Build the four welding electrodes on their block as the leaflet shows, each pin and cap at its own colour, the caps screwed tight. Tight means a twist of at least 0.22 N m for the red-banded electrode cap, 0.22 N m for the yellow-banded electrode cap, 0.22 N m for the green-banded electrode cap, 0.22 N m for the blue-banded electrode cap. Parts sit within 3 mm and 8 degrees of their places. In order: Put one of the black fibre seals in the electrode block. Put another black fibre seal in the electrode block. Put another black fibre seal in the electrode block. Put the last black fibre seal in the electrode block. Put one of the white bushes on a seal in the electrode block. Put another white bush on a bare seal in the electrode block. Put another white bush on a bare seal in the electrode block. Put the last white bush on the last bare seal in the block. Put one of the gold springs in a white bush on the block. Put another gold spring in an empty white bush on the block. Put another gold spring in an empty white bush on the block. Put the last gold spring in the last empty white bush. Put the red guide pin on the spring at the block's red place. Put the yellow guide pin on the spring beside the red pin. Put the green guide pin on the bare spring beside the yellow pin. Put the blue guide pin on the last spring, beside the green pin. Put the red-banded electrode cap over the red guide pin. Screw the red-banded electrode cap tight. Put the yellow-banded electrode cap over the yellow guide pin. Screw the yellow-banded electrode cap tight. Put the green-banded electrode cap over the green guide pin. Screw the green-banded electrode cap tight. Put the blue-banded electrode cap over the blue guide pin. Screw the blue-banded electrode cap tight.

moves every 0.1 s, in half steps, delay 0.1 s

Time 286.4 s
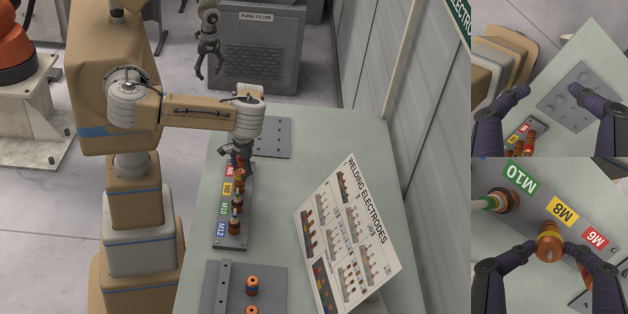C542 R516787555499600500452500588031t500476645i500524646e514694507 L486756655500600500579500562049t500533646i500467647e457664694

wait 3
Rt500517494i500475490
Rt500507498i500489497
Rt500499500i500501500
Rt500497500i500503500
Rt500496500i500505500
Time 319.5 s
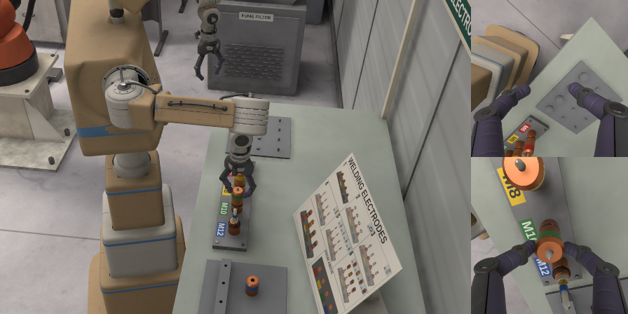C542 R514787532500600500587500451031t500476645i500524646e515682491 L486756655500600500579500562049t500533646i500467647e457664694

R497498499500610500500t500514495i500477492
R497496499500610500500t500514496
R497498499500610500500t500513496i500478493
R497498499500610500500i500479493
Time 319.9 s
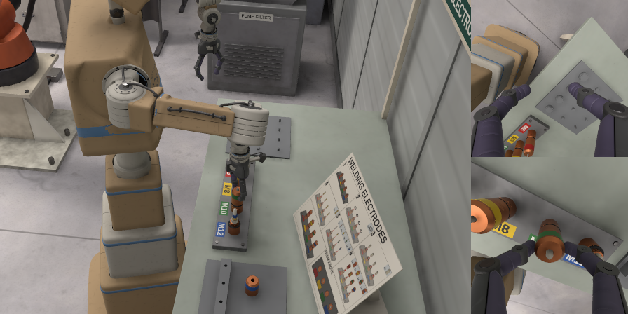C542 R514787532500600500532500405032t500476645i500524646e515686488 L486756655500600500579500562049t500533646i500467647e457664694

R497498499500612500500t500512496i500480493
R497498499500610500500i500481494e498510496
R497498499499612498500t500511497i500482494
R497498499499610498500
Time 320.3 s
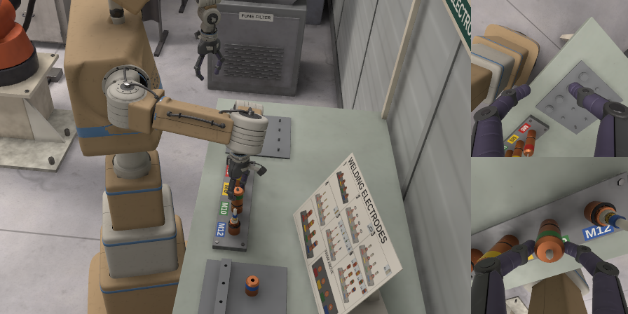C542 R514787532500600500443500418032t500476645i500524646e514690486 L486756654500600500579500562049t500533646i500467647e457664694

R497498499500610500500
R499498498500610500500i500483495
R499498498500612500500t500511497e501498502
R497498499500610500500
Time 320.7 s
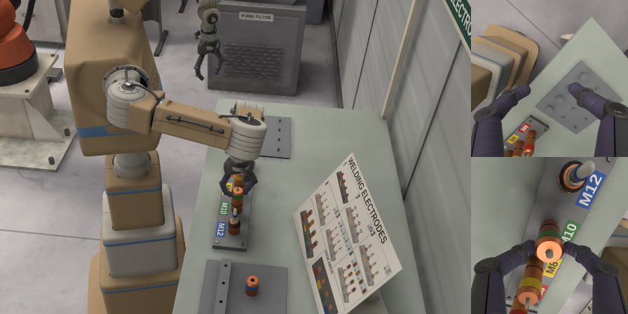C542 R514787532500600500401500487032t500475646i500524646e514694485 L486756655500600500579500562049t500533646i500467647e457664694

R497498499500612500500e499504498
R497498499500614500500t500510497i500485495e501496502
R497498499500614500500t500509497i500486496
R497498499500610500500e499504498
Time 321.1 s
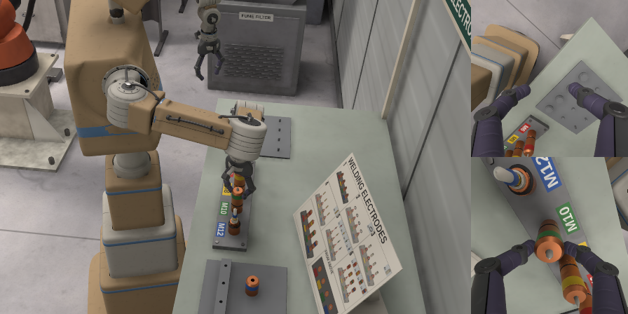C542 R514787532500600500417500556032t500475646i500524646e514693485 L486756655500600500579500562049t500533646i500467647e457664694

R498498496500610500500i500487496e501498502
R497498497500610500500e501498502
R497498497500610500500i500486496e500500500
R497498499500610500500t500510497i500485495e501498502
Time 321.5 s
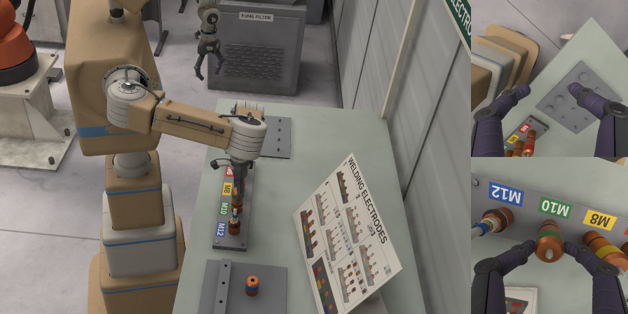C542 R514787532500600500497500600032t500475646i500524646e514693485 L486757655500600500579500562049t500533646i500467647e457664694

R497498499500610500500
R497498499500610500500e498508496
R497498497500612500500
R497498499499594498500t500508498i500488497
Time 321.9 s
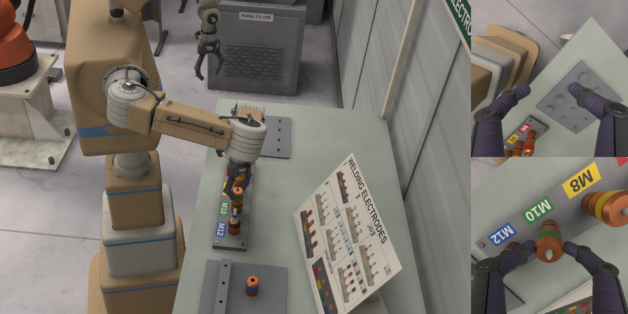C542 R514787532499600500565500576032t500475646i500524646e513694485 L486757655500600500579500562049t500533646i500467647e457664694

R497498499499518498500t500503499i500496499
R497498499502434499500t500499500i500501500
R497498499500398500500t500497500i500503500e504482505
R497498499500390500500t500496500i500504500
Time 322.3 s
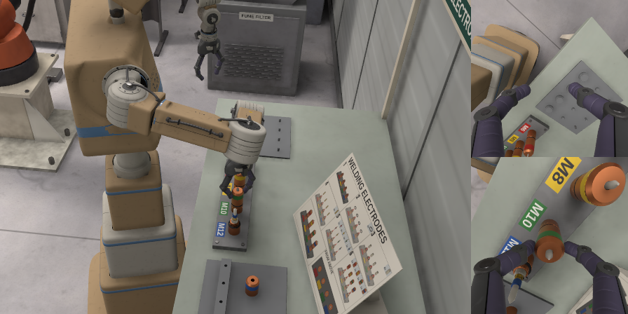C542 R514787532500600500582500557034t500474646i500525646e513695484 L486756655500600500579500562049t500533646i500467647e457664694

R499498498500388500500i500502500
R499496498500390500500i500502500
R497496499500388500500t500499500i500502500e505480511
R497498499500388500500
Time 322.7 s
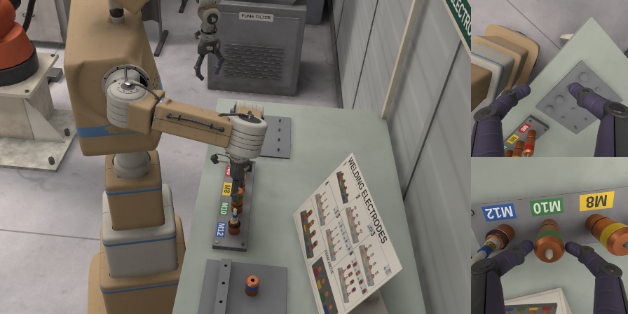C542 R514787532500600500514500599041t500471646i500528646e514692486 L486757655500600500579500562049t500533646i500467647e457664694

R499498498500390500500t500499500
R499498498500390500500
R497498497500390500500e504478514
R497496497500388500500
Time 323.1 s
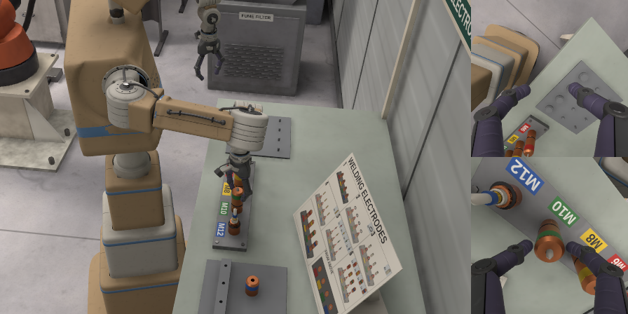C542 R514787532500600500444500583043t500470646i500530646e515688487 L486756655500600500579500562049t500533646i500467647e457664694

R497496499500388500500
R497498499500392500500
R497498499500390500500
R499498498500390500500
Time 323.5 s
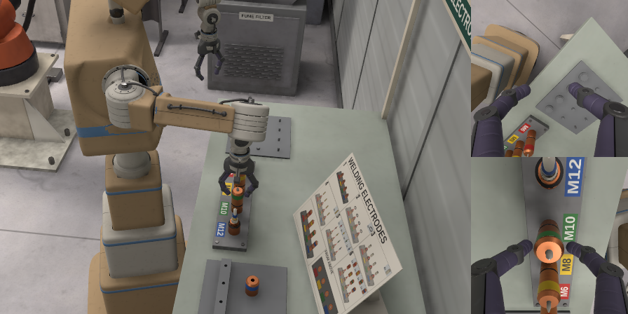C542 R514787532500600500400500502044t500470646i500530646e515684490 L486756655500600500579500562049t500533646i500467647e457664694

R499498498500390500500e500496504 Le502500499
R499496498500390500500
R497496499500388500500e499504498 Le502500499
R497498499502388499500
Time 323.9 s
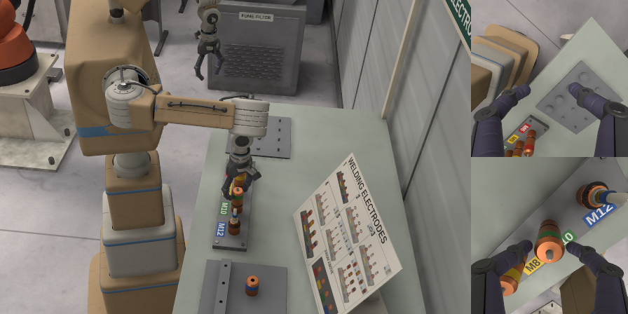C542 R514787532499600500431499428044t500470646i500530646e515682491 L486757655500600500579500562049t500533646i500467647e457664694

R497498497502388499500e499506498
R498498496500390500500
R499498498500390500500e500498504 Le504502498
R499496498500388500500e498504501
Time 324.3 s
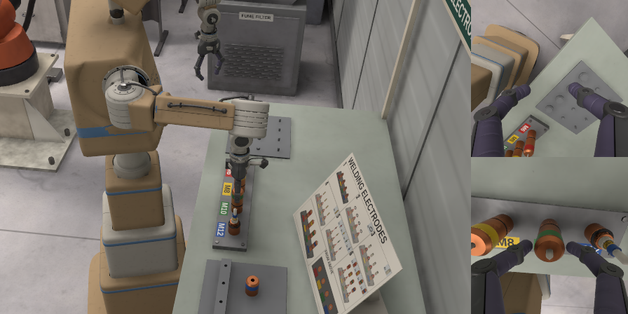C542 R513787532500600500497500400044t500470646i500530646e515682491 L486757655500600500579500562049t500533646i500467647e457664694

R497498499500390500500
R497498499500390500500t500504500i500495500
R497496499502390499500
R497498497500396500500t500504500
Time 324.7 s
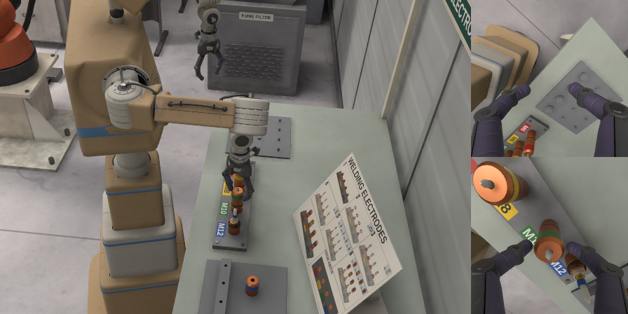C542 R514787532500600500578500438043t500470646i500529646e515681492 L486756655500600500579500562049t500533646i500467647e457664694

R499498498500436500500t500500501i500499500
Rt500507498i500489497
Rt500517495i500475491
Rt500523491i500467486
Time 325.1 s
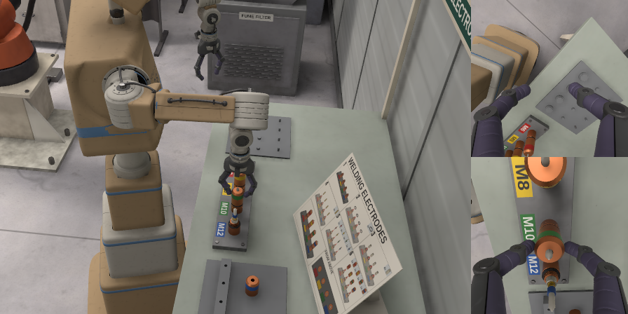C542 R514787532500600500599500483035t500474646i500525646e516679493 L486756655500600500579500562049t500533646i500467647e457664694

R497498497500508500500t500522491i500467485
R497498497500544500500t500522491
R497498499500584500500t500521492i500469486
R497496499500602500500
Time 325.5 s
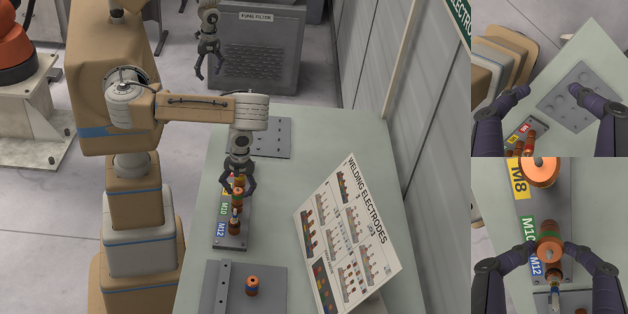C542 R514787532500600500595500470031t500476645i500523646e515680492 L486757655500600500579500562049t500533646i500467647e457664694

R497496499500604500500t500520492e499512494
R497498499500604500500
R497498499499606498500
R497496499501604497500
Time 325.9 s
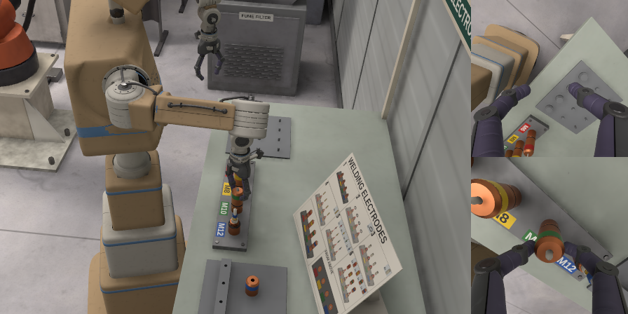C542 R514787532499600500546500411031t500476645i500523646e515683490 L486756655500600500579500562049t500533646i500467647e457664694

R497498499502606499500
R497498499500606500500
R497496499500606500500
R497498499500604500500e498510496
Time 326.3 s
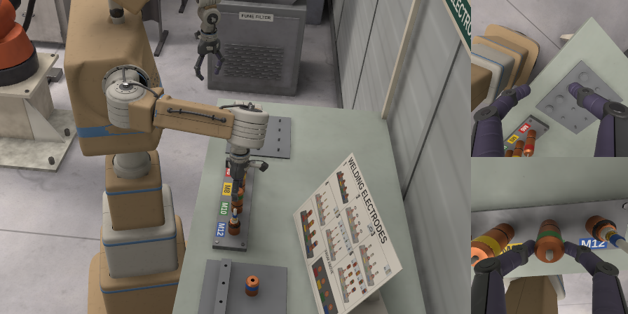C542 R514787532500600500479500402031t500476645i500523646e515688488 L486756654500600500579500562049t500533646i500467647e457664694

R497498499500604500500
R497496499500604500500
R497498499500602500500
R497498499500586500500
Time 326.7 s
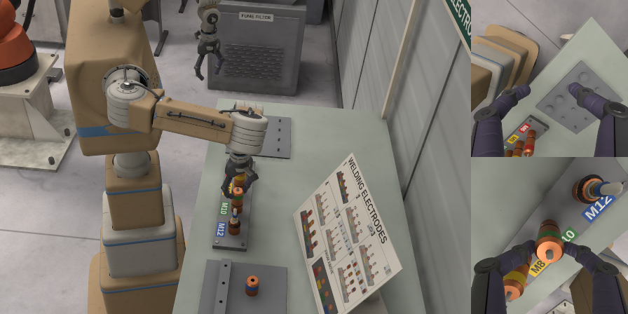C542 R514787532500600500416500446031t500476645i500523646e514691486 L486756655500600500579500562049t500533646i500467647e457664694

R497496499500566500500
R497496499500556500500
R497498499500556500500
R497498499499556498500
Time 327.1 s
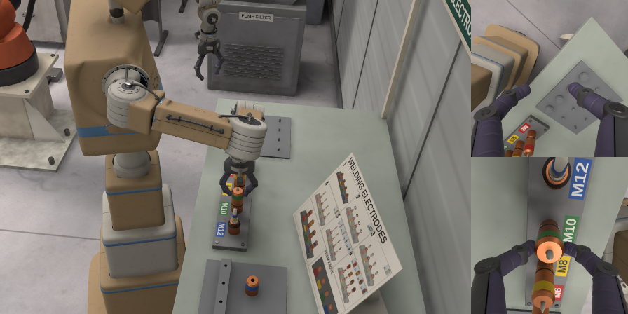C542 R514787532499600500400499502031t500476645i500523646e514693485 L486756655500600500579500562049t500533646i500467647e457664694

R497496499499556498500e501500502
R497496499500556500500e503486503
R497498499500556500500
R497498499500556500500
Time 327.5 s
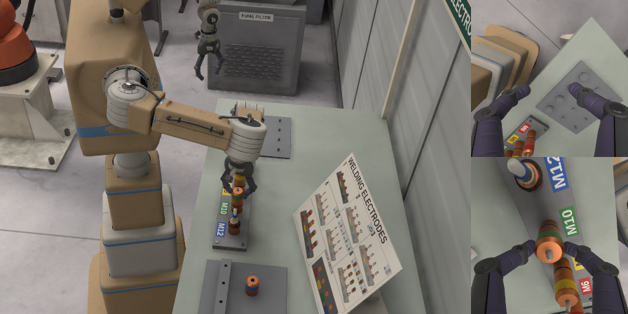C542 R514787532500600500410500543031t500476645i500523646e514693485 L486757655500600500579500562049t500533646i500467647e457664694

R497496499500556500500e499504498
R499496498500556500500
R497498499500494500500t500522492i500468486
hold
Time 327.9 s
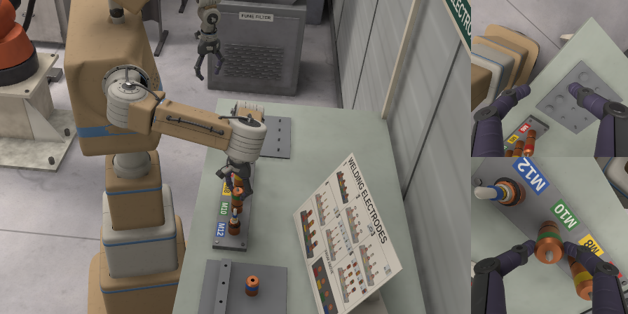C542 R513787532499600499435500576031t500476645i500523646e513694485 L486756654500600500579500562049t500533646i500467647e457664694

hold
hold
hold
R497498499500500500500
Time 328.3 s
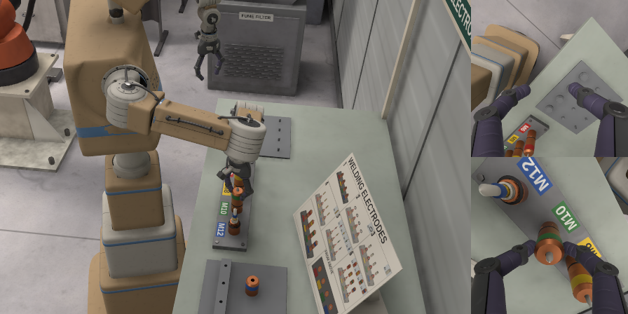C542 R513787532499600499430500571030t500476645i500523646e513694485 L486756654500600500579500562049t500533646i500467647e457664694

hold
hold
hold
R497498499500500500500
hold
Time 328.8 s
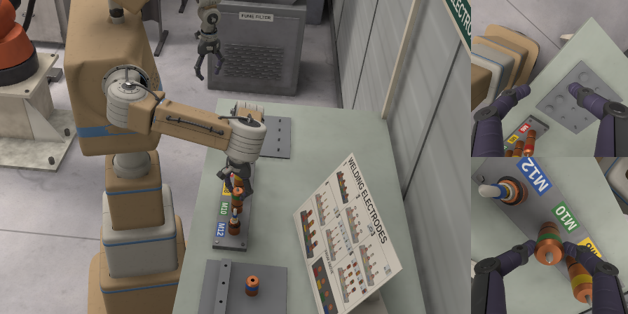C542 R513787532499600499430500572030t500476645i500523646e513694485 L486757655500600500579500562049t500533646i500467647e457664694

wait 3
Rt500511497i500483495
Rt500501500i500499500
Rt500498500i500502500
Rt500496500i500504500
Rt500492500i500508500
Rt500491500i500509500
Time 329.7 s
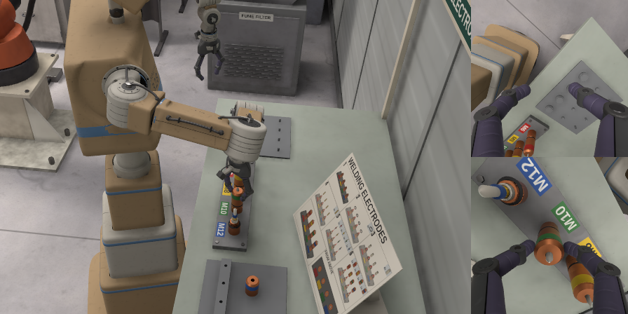C542 R513787532499600499430500572037t500473645i500526646e513694485 L486756655500600500579500562049t500533646i500467647e457664694

Rt500495500i500506500
hold
R499492498
R501484502502496499500e503482503
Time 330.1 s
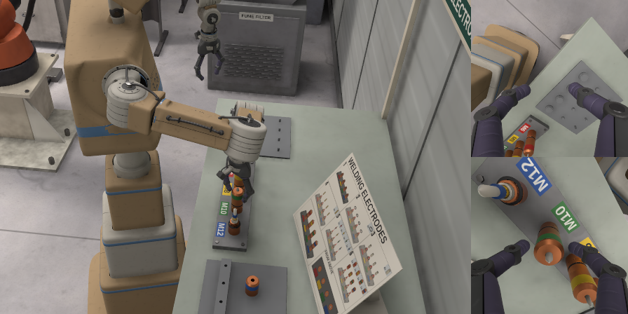C542 R513787532499600499430500572050t500466645i500533646e513694485 L486756655500600500579500562049t500533646i500467647e457664694

R502472504e505468502
R500458500e505460502
R498452496499494498500t500499501i500501501e504456498
R499452494499486498500e502452499 Le502500499
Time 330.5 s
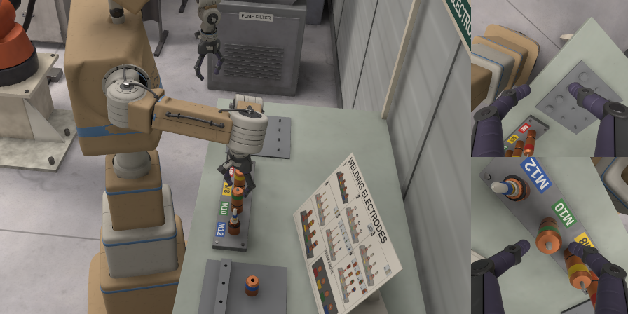C542 R514781532500600500429500570050t500466645i500533646e514688485 L486756655500600500579500562049t500533646i500467647e457664694

R500458485500476500500e498454490
R503468471501468502500
R504482459500466500500
R506492454500464500500
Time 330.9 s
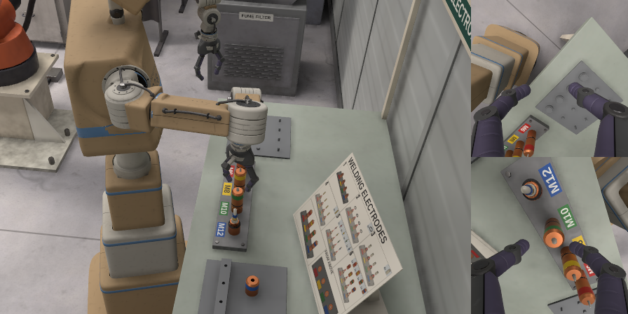C542 R514773528500600500416500555052t500465646i500534647e514679482 L486757655500600500579500562049t500533646i500467647e457664694

R505498452498464501500
R505502452498464501500
R504504455500464500500
R505506452500462500500
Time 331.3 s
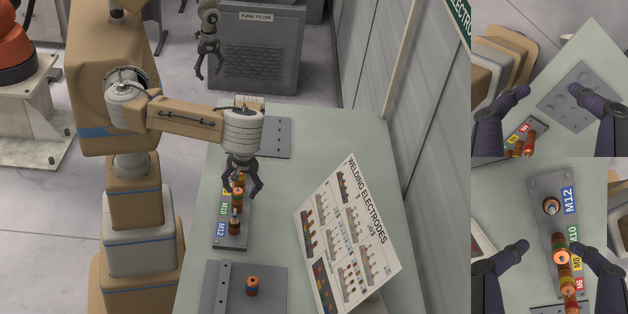C542 R516773519500600500406500534052t500465646i500534647e511678473 L486756654500600500579500562049t500533646i500467647e457664694

R504506455500464500500
R504506455500464500500
R505506452500464500500
R505506452499462498500
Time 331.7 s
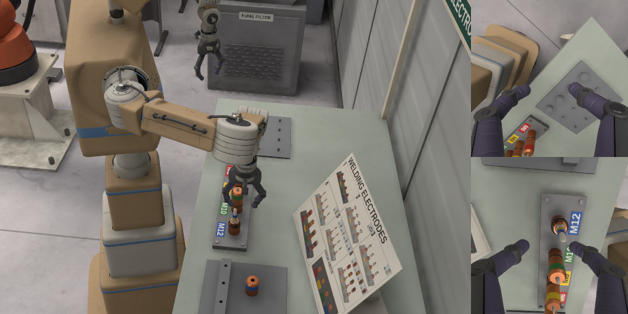C542 R517775509499600500400499506052t500465646i500534647e507678464 L486756654500600500579500562049t500533646i500467647e457664694

R504506455499464498500
R504508455500464500500
R504508455500464500500
R504508455500464500500
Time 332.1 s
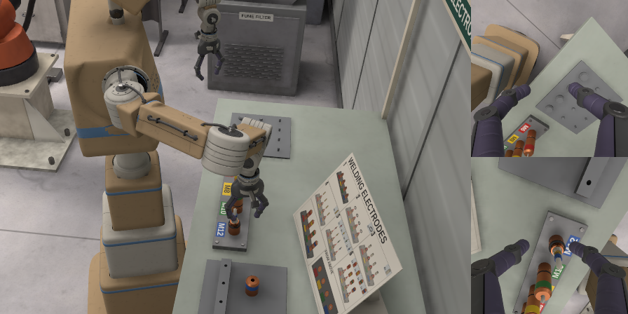C542 R519777498500600500403500475052t500465646i500534647e502679456 L486756654500600500579500562049t500533646i500467647e457664694

R505506456500464500500
R507506456499462498500
R504508455499464498500
R504508455500464500500
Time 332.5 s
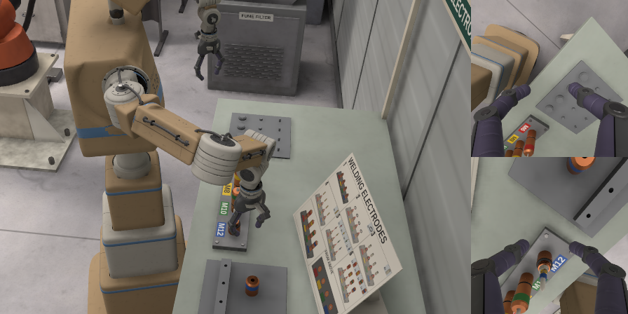C542 R521779489500600500412500452052t500465646i500534647e498680450 L486756654500600500579500562049t500533646i500467647e457664694

R504508455500464500500
R505506456500464500500
R505506456500464500500e481514482 Le504500498
R504506455499462498500
